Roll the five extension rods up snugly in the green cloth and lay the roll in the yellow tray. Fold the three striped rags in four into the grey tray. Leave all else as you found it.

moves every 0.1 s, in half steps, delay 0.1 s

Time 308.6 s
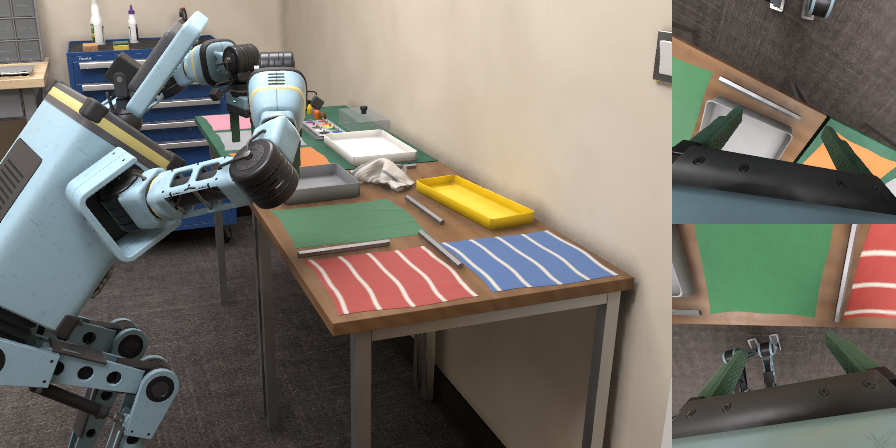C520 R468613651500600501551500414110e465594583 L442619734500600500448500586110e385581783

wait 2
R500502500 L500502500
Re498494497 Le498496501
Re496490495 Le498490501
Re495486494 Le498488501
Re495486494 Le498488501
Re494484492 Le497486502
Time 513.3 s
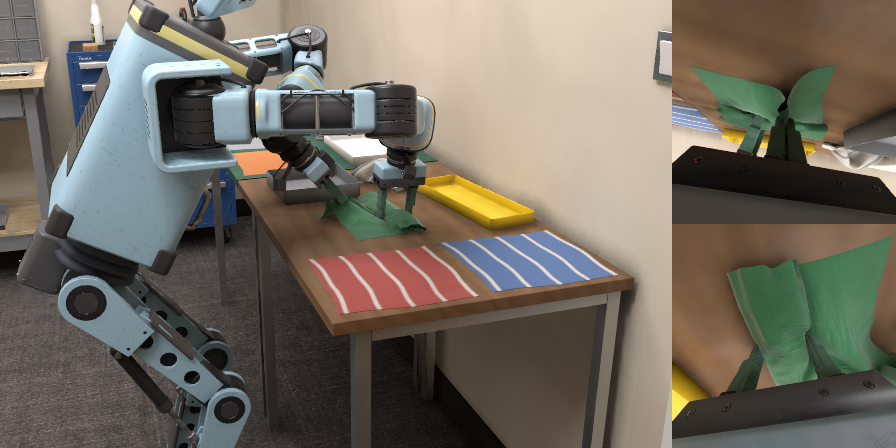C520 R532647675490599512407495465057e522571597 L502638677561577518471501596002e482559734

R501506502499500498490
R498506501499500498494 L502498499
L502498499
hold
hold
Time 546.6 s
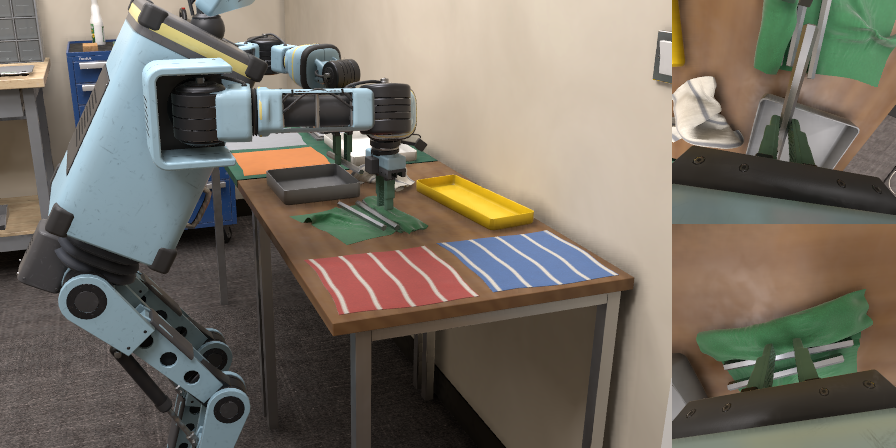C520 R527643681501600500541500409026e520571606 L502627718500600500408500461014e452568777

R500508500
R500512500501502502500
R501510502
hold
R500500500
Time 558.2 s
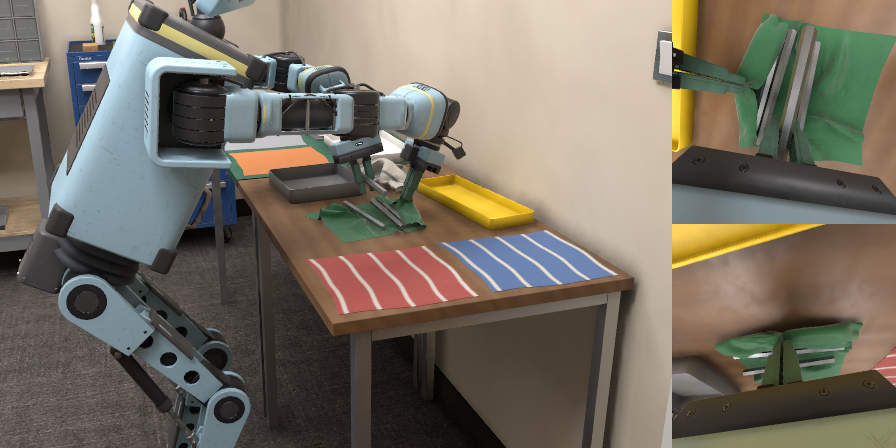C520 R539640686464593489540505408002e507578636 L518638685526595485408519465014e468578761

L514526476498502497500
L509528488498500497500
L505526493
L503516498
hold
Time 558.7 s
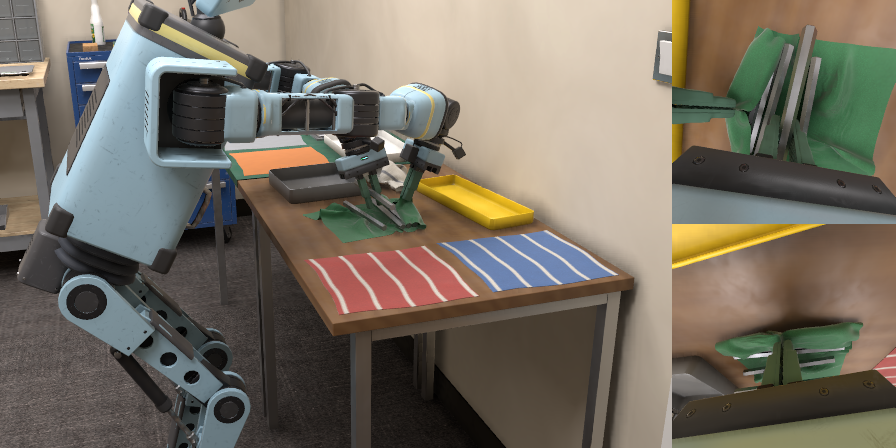C520 R539640686464593489540505408002e507578636 L521644681528595484409521465014e469583758

hold
hold
L498500501
L500504500
L500508500
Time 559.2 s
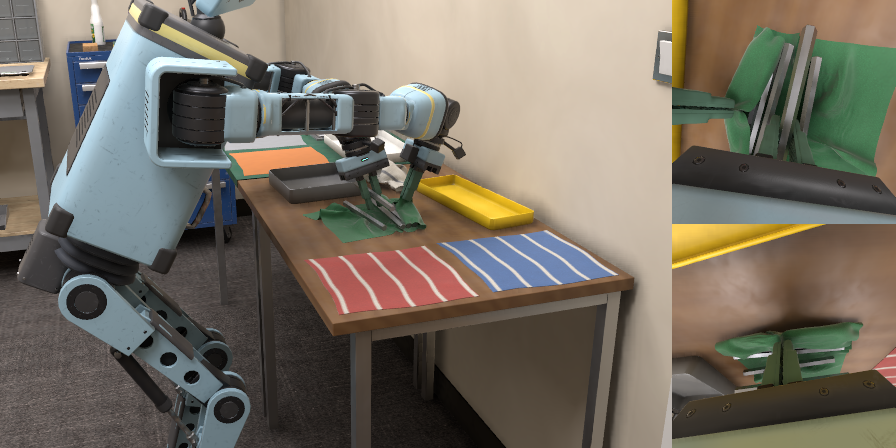C520 R539640686464593489540505408002e507578636 L520645681528595484409521465014e469583758

L500510500
L498510501
L498510501
L500510500
L500506500
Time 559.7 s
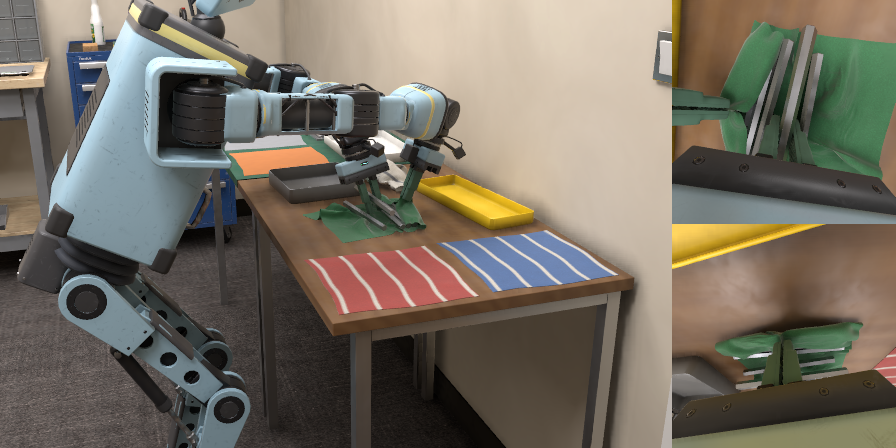C520 R539640686464593489540505408002e507578636 L520648681528595484409521465014e469584758

hold
hold
L500500500500500500507
hold
L500500500500500500510
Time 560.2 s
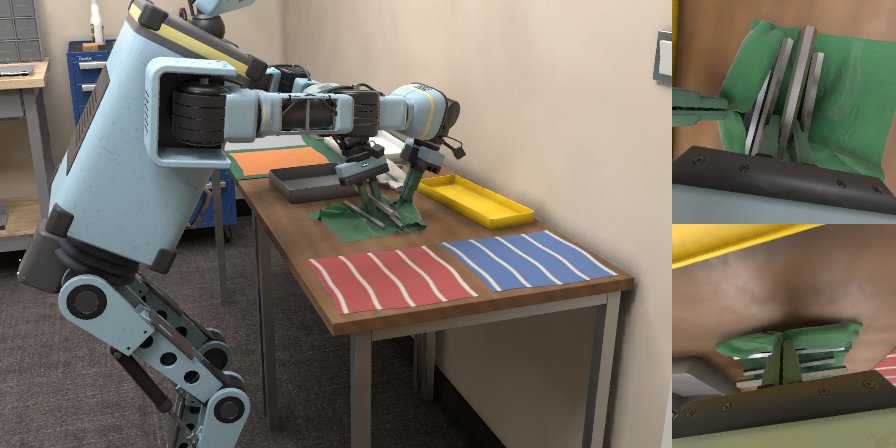C520 R539640686464593489540505408002e507578636 L520648681528595484409521465014e469584758

L500500500500500500504
hold
hold
hold
hold
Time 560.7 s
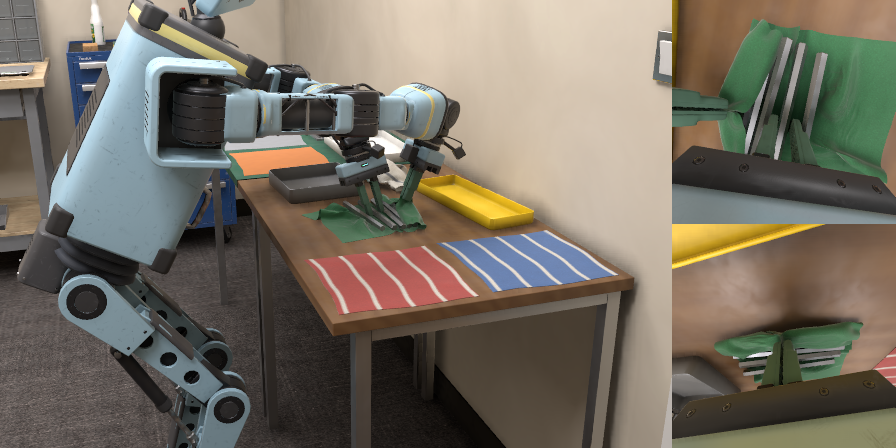C520 R539640686464593489540505408002e507578636 L520648681528595484409521465018e469584758

hold
hold
hold
hold
L497482502503500498500e502480503
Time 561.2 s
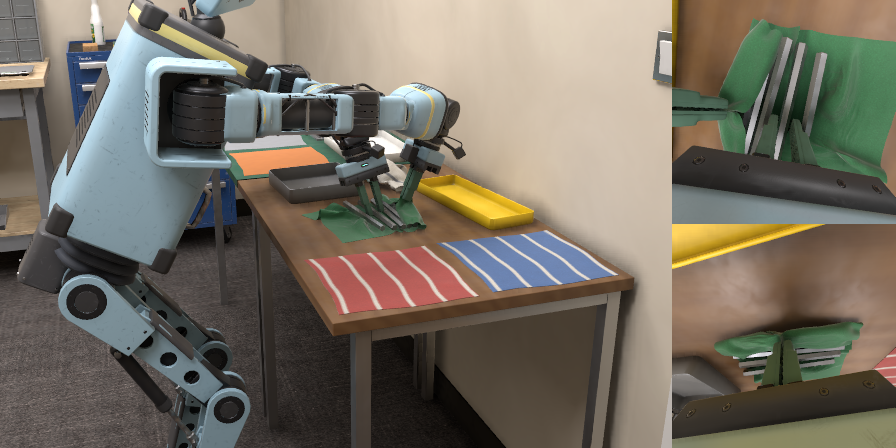C520 R539640686464593489540505408002e507578636 L520648681528595484409521465018e469584758

L492464506508500497500
L491458507509500493500
L492466503513498490494
L496478498516498485500
L498492491520500480495
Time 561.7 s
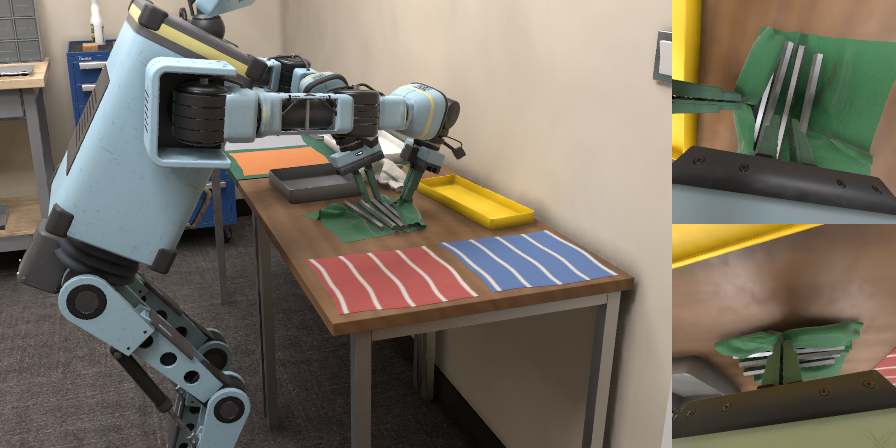C520 R539640686464593489540505408002e507578636 L519639682535593494411532467012e471578757

L503498485518500478500
L505498481515500480500
L505498481512500486500
L506500485509500488500
L505500491
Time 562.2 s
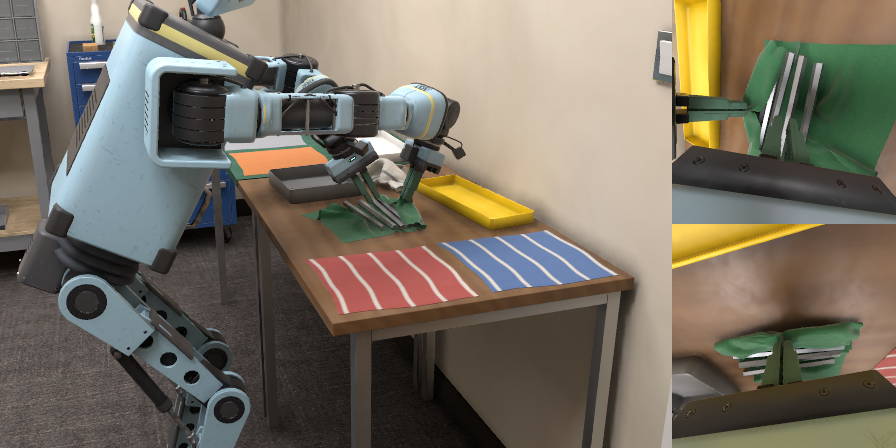C520 R539640686464593489540505408002e507578636 L520639678550586505417549473009e476577749

L500500497502498499503
L500500500500500500503
L500500500500500500497
hold
hold
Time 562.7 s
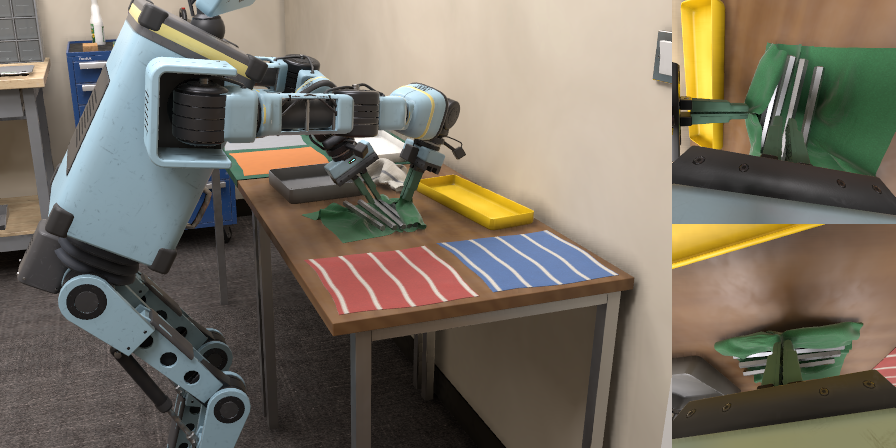C520 R539640686464593489540505408002e507578636 L520639678551586506418550472007e476577748

hold
L491496512498500507500
L484492525497500512505
L478484543494498518500
L470480556493498523509
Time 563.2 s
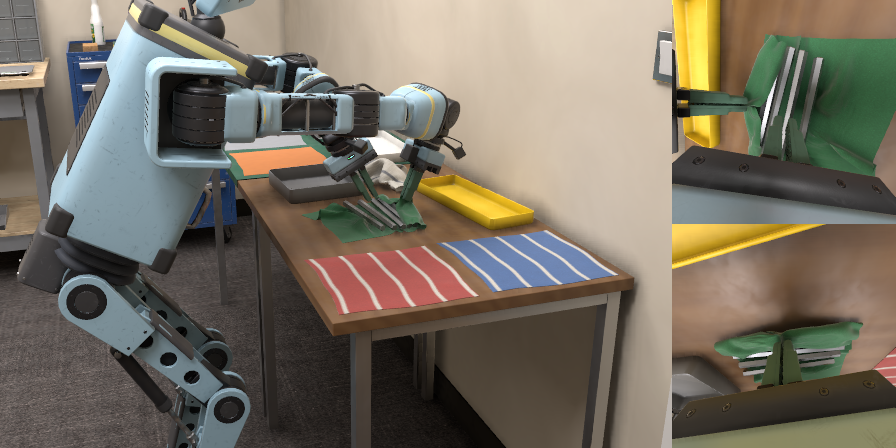C520 R539640686464593490540505408002e507578636 L517637682543590504414543471012e473576754

L467480572492498529500e457474565
L469482580493496531503
L470482587495496532500
L471484589499496534500
R497500500499500498500 L475486585501498530500
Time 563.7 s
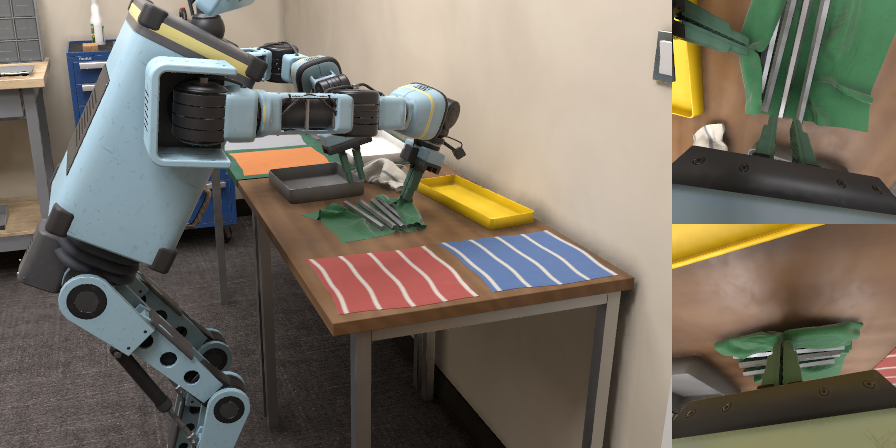C520 R539640686464593490540505408002e507578636 L508632704517599500407516466019e460571770

R496498498499500496500 L479488577501498527503
R496496495501502492500 L485492562500498520500
R492496493503502490500 L491494543500498516500
R489498493503502490500 L494498525
R488498494504502489500
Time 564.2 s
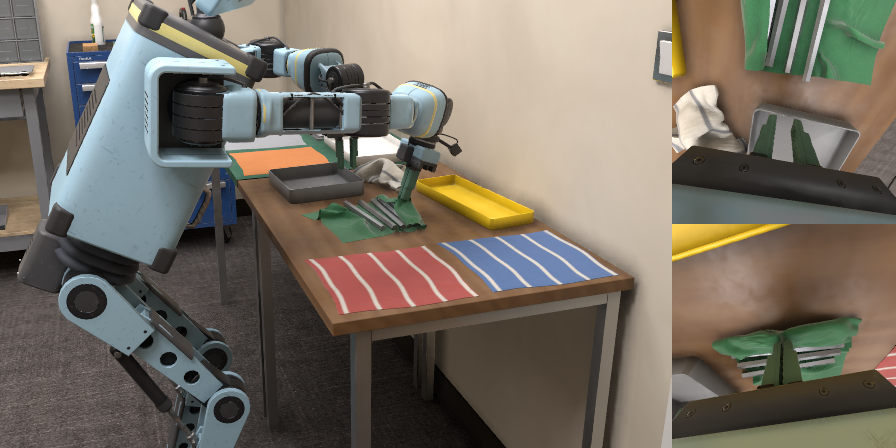C520 R537639685471595491539503408002e513576625 L505630718500600499406500465022e453569776

R488498494503502488500
R488500494503502488500
R488502494504502489500
R488504494504502489500
R488504494503502488500
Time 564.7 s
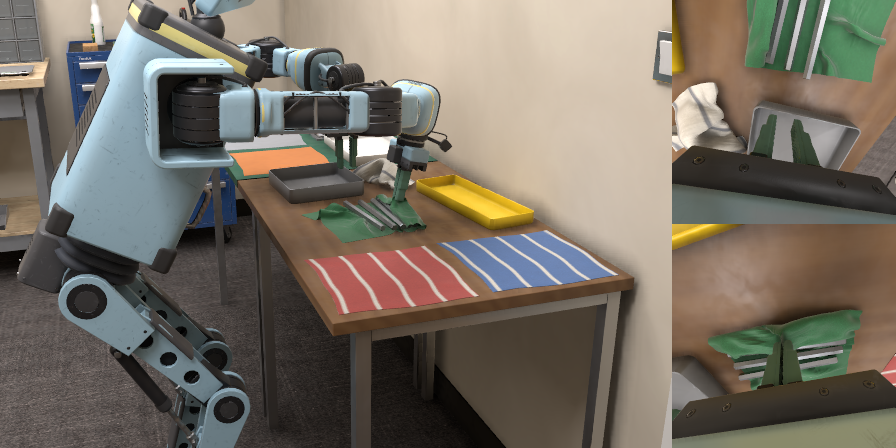C520 R534640684481598494537502407002e518574616 L504630718500600500406500465022e453569776

R486504495503502488500
R486504495503502488500
R485506494503504488500
R484506492503504488500
R484506492504502489500e505486481
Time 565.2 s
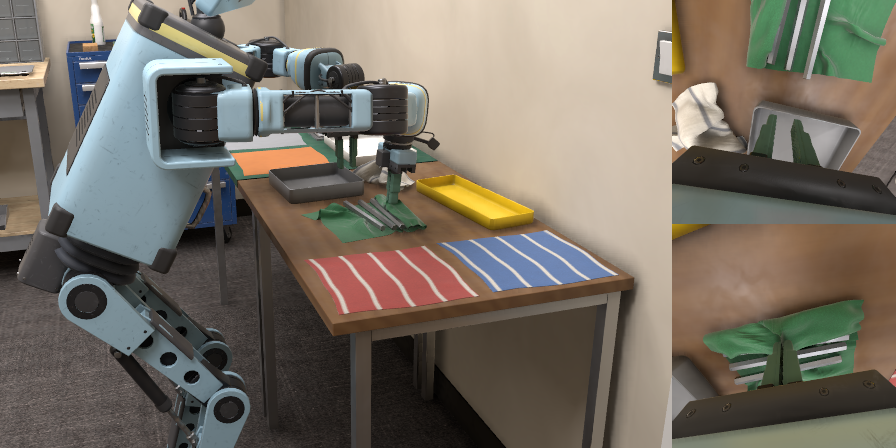C520 R530641682493600498535500406002e520572609 L504630718500600500406500465022e453569776

R485508494503502490500
R489510496503502490500
R493514498
R500512500
hold
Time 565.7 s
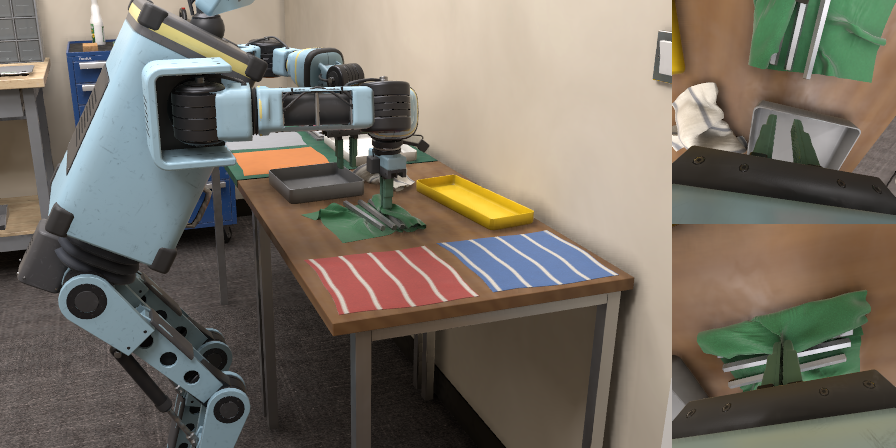C520 R528644681500600500534500406002e520571607 L504630718500600500406500465022e453569776

hold
hold
R500500500500500500510
R500500500502500499506
R500500500502500499504
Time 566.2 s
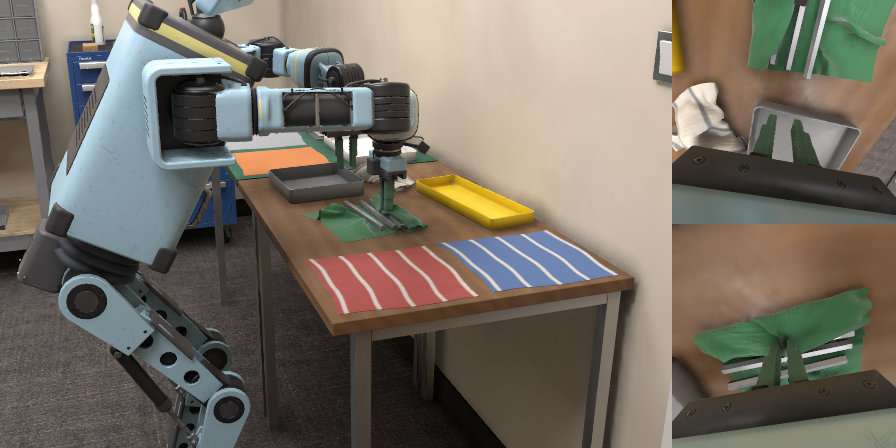C520 R528644682500600500534500406011e520571607 L505630718500600500406500465022e453569776

hold
hold
hold
R500500500500500500510
R500502500
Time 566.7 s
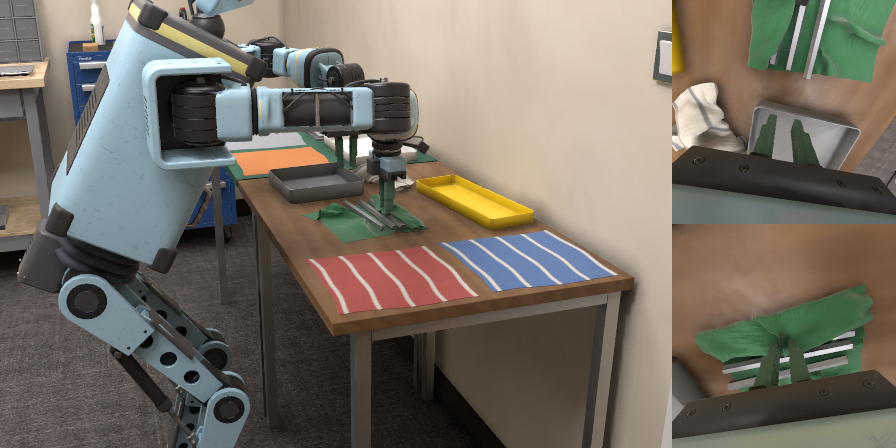C520 R528644682500600500534500406024e520571607 L505630718500600500406500465022e453569776

hold
R500504500
R500502500499500498510
R500502500
R500502500500500500500
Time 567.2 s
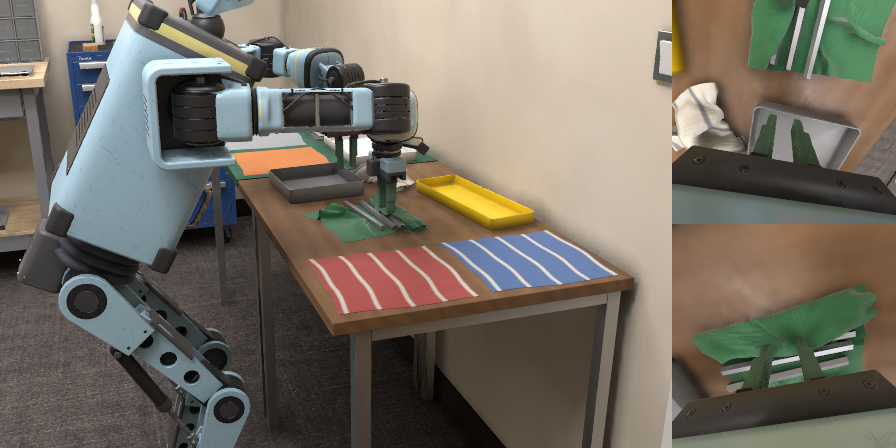C520 R528645682501600500534500406034e520571607 L505630718500600500406500465022e453569776

hold
R500502500
hold
R500502500
hold
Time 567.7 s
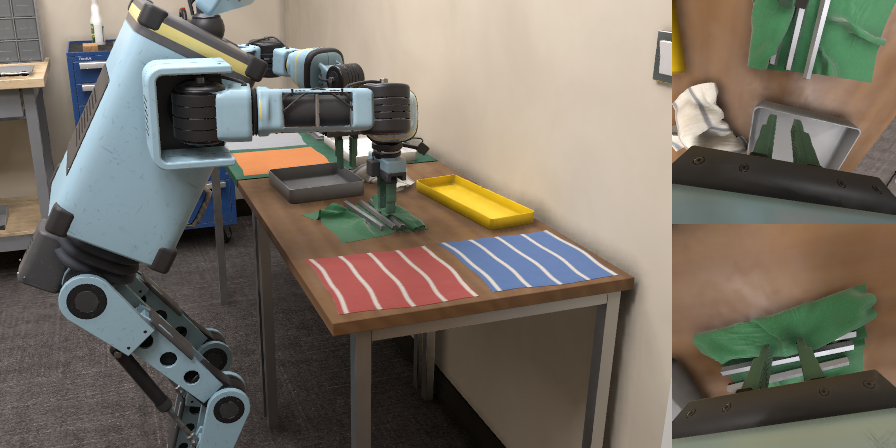C520 R528645682500600500534500406034e520571607 L504630718500600500406500465022e453569776

R500504500
hold
R500502500
hold
hold
hold
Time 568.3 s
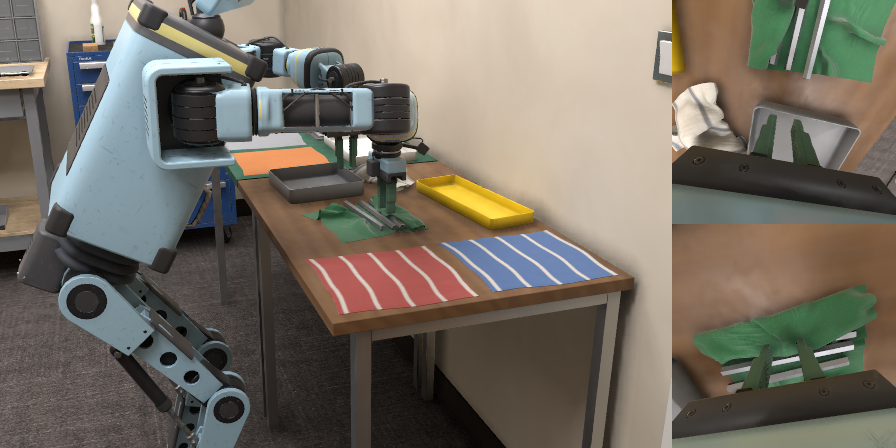C520 R528645682500600500534500406034e520571607 L504630718500600500406500465022e453569776

hold
hold
hold
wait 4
R500500500
hold
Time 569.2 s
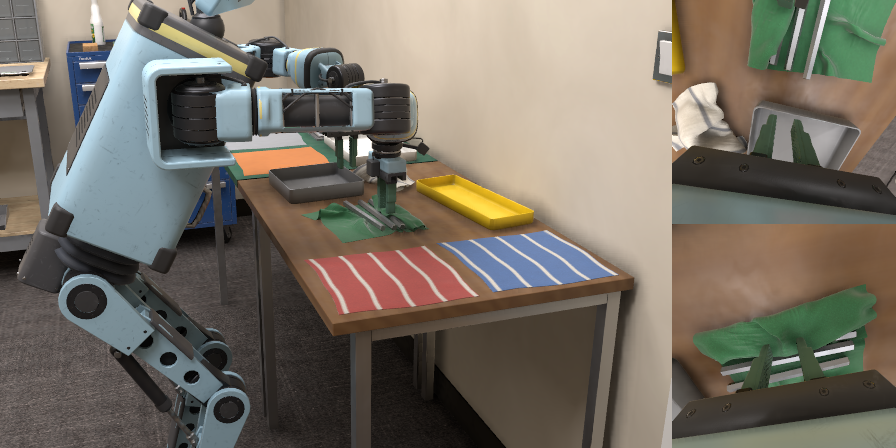C520 R528645682500600500534500406034e520571607 L504630718500600500406500465022e453569776

R500502500
hold
hold
hold
hold
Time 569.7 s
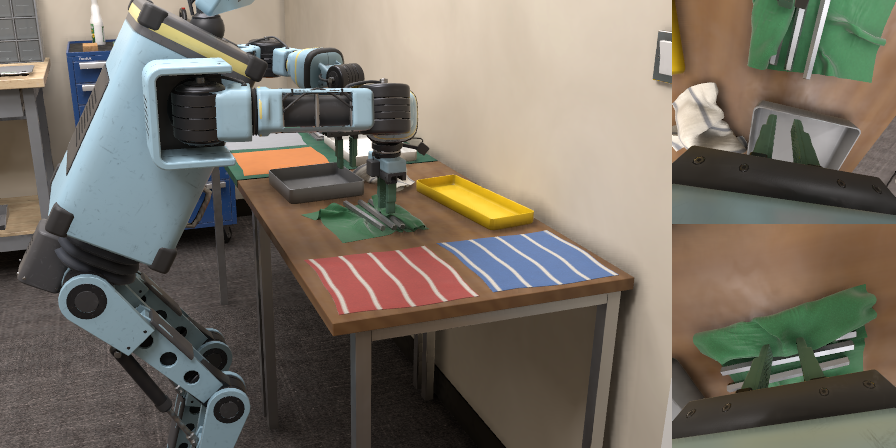C520 R528645682500600500534500406034e520571607 L504630718500600500406500465022e453569776

hold
hold
hold
hold
hold
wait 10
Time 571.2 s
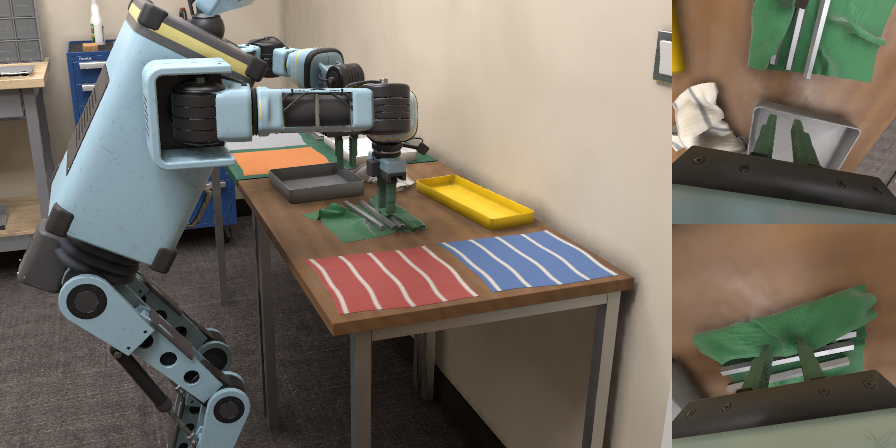C520 R528645682500600500534500406034e520571607 L504630718500600500406500465022e453569776

hold
hold
hold
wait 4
R500502500500500500510
hold
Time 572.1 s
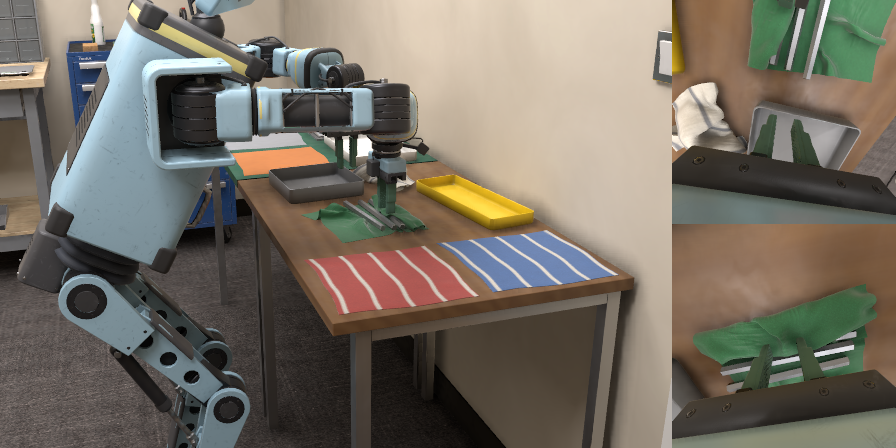C520 R528645682500600500534500406043e520571607 L504630718500600500406500465022e453569776

hold
R500498500
hold
R500500500
hold
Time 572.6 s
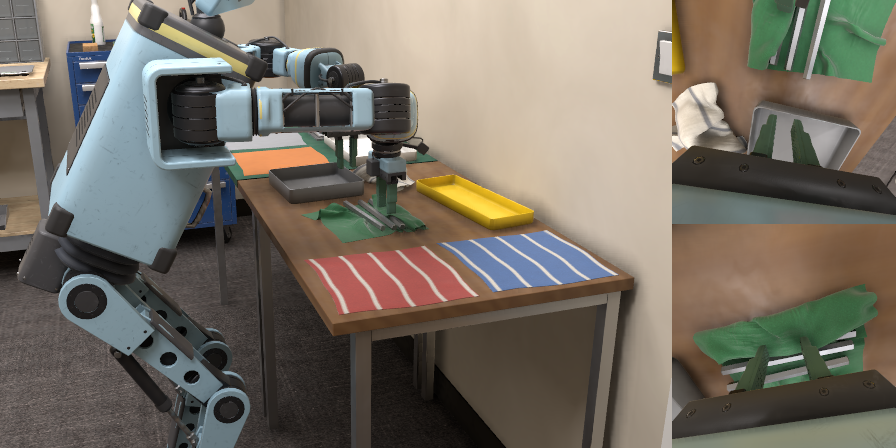C520 R528645682500600500534500406044e520571607 L505630718500600500406500465022e453569776

hold
hold
R502482499
R503462498498502501497
R503454495498506501500
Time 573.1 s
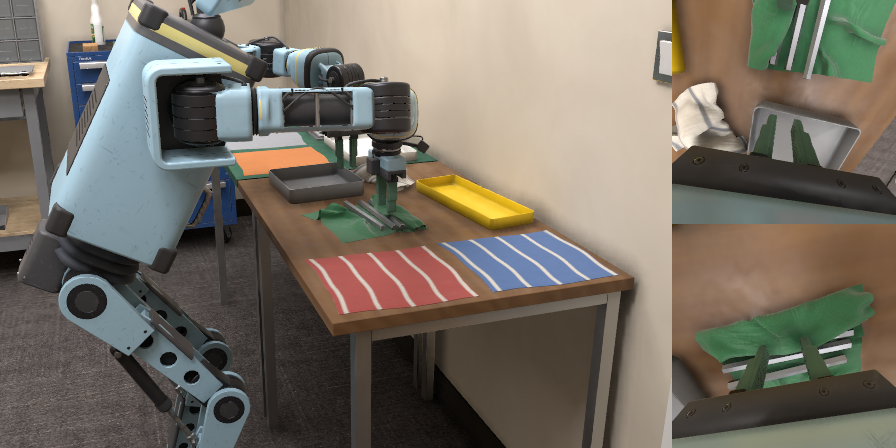C520 R528641681500600500533500406041e520569607 L505630718500600500406500465022e453569776

R503460490500512500500
R504468482500524500500
R503474472500532500500
R503480465500534500500
R502484460500534500496
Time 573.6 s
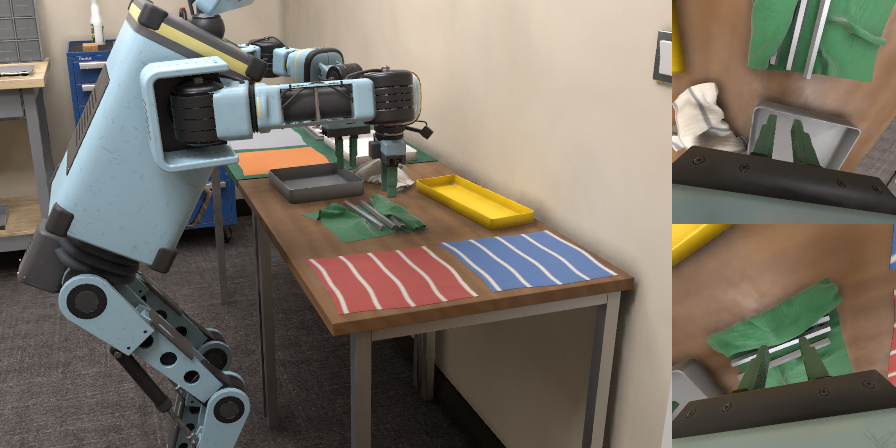C520 R529633676500600500512500401041e521564600 L505630718500600500406500465022e453569776

R501488456498536501500
R501488453498536501500
R503490452500534500500
R501492453500534500496
R501494456500534500500
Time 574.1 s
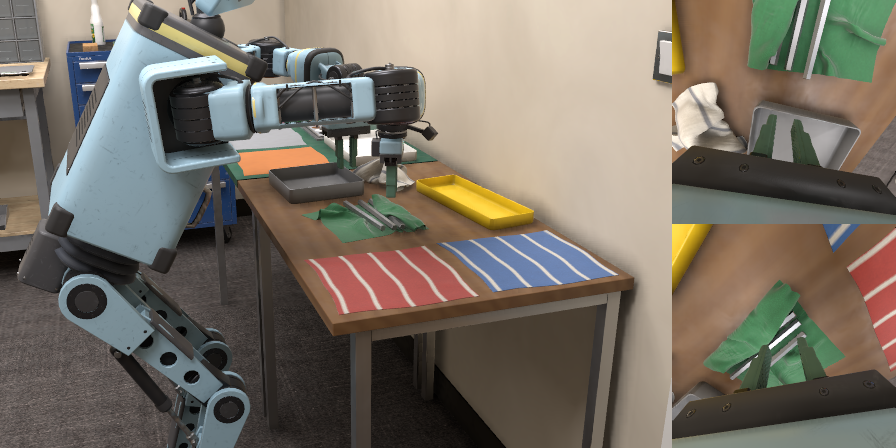C520 R529630663500600500479500402033e522562588 L504630718500600500406500465022e453569776

R504496459500536500500e497488464
R502496460500536500500
R502494460500534500497
R502494460500534500500
R503496462498534501500
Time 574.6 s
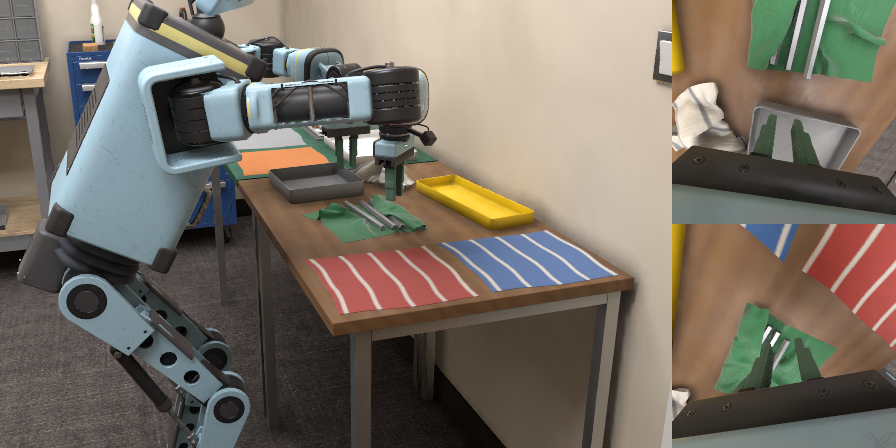C520 R530628652500600500449500414030e521560577 L504630718500600500406500465022e453569776

R502496463498534501500
R502496463500534500496
R502496460500536500500
R502496460500536500500
R502496463500534500500
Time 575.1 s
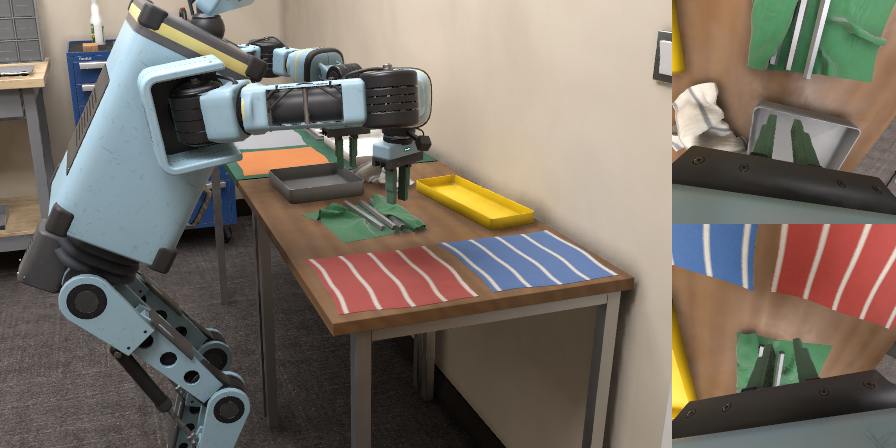C520 R530627642500600500424500435026e519559567 L504630718500600500406500465022e453569776

R502498463500534500497
R501498466500532500500e489494470
R501500469498528501500e490492475 Le502494499
R501500476498522501500
R502498483500516500500
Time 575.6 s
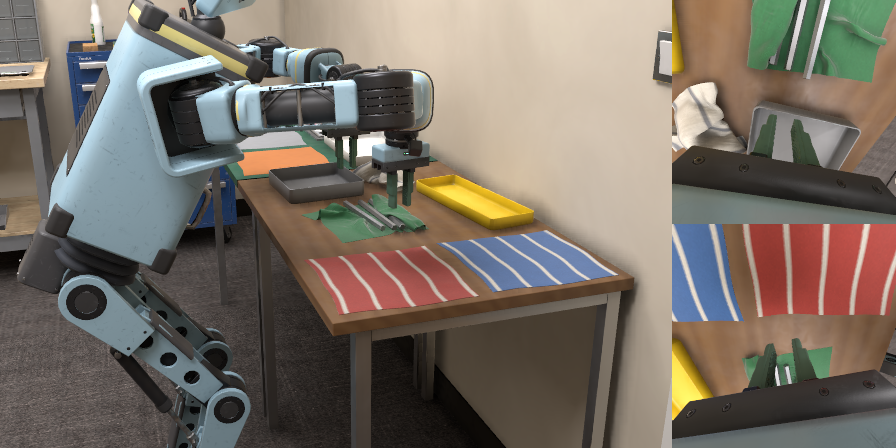C520 R531627634500600500409500458023e516558559 L505630719500600500406500465022e453568776

hold
R500500497
hold
hold
L503502490
L504504479500498500500
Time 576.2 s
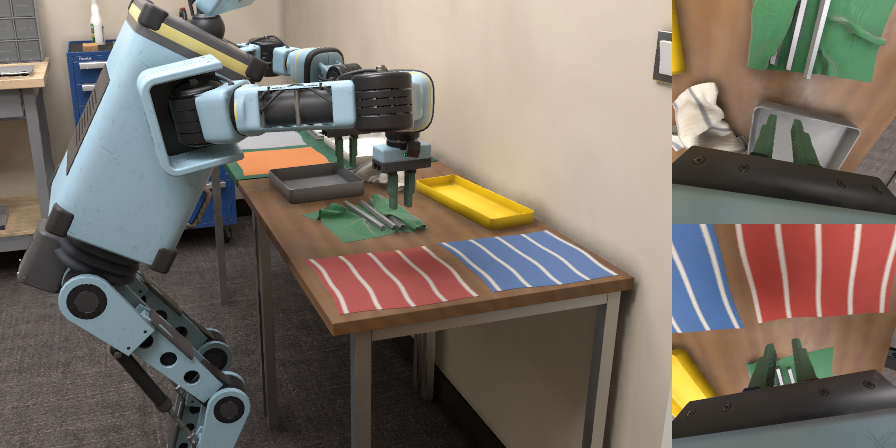C520 R531627632500600500408500461023e516558558 L505630718500600500406500465022e454569776

L507506467
L509508457500496500500
L512510447
L511512443500496500500
L513514442500496500500
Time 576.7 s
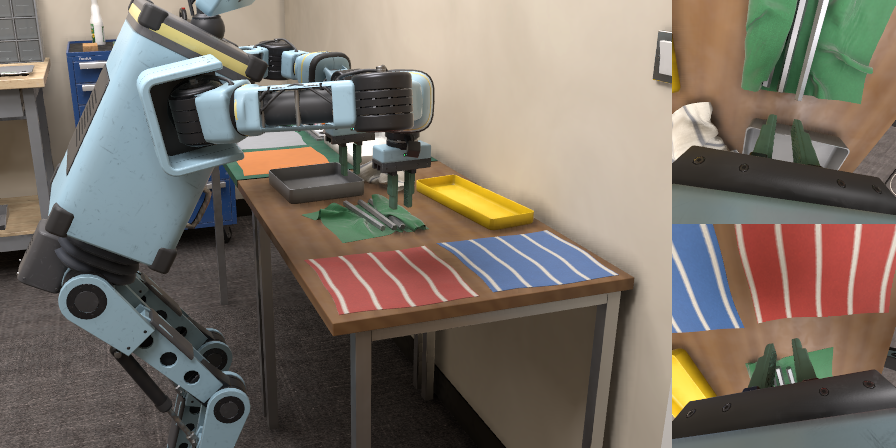C520 R531627632500600500408500461023e516558558 L507633706500600500408500462022e462571768

L511516443500496500500
L511516443
L513516442500498500500
L515516438e535504450
L513518436
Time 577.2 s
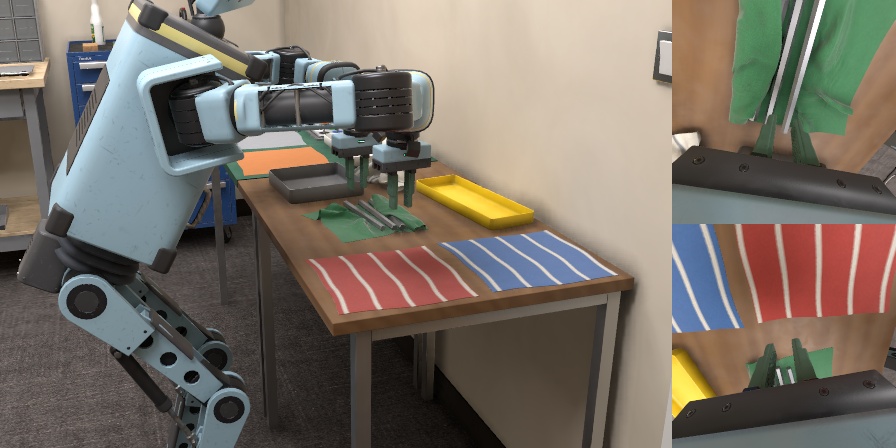C520 R531627633500600500408500461023e516558558 L511637690499600500408499460022e472573756

L512522447
L509530460
L504538476
L501544489
L500538497
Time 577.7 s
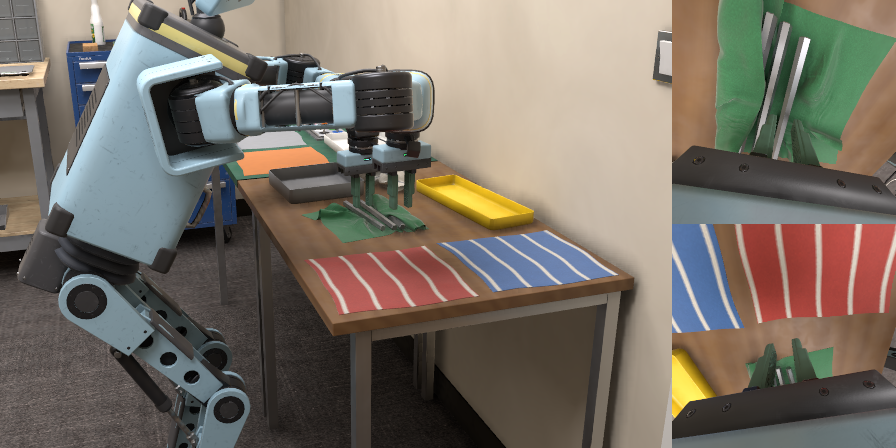C520 R531627632500600500408500461023e516558558 L513646681499600500408499460022e476578747

L502526499
L501514502
hold
L500500500
hold
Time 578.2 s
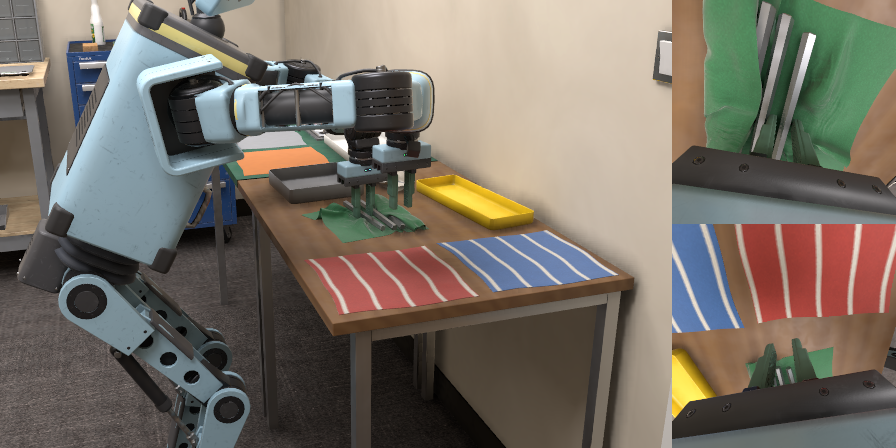C520 R531627632500600500408500461023e516558558 L513649681500600500408500460022e476580747

L500500500500500500486
hold
hold
hold
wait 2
L500492500
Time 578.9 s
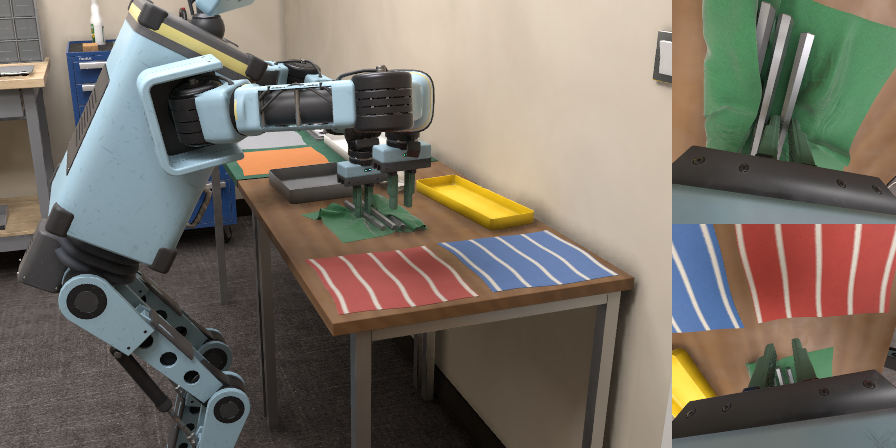C520 R531627632500600500408500461023e516558558 L513649681500600500408500460014e476580747

L502484499
L504474499500500497500
L506470501
L512472503500502500500
L521476504500504500500
